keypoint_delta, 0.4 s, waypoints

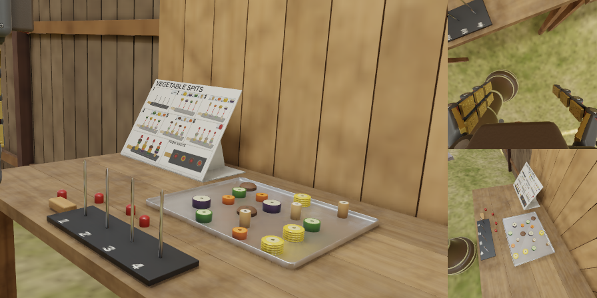R -226 117 420, 0 100 0, 50 0 -87, 132. Base. Camera 372, 1 21 98, 100 -5 0

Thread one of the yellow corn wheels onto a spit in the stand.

R501500500 B571468541
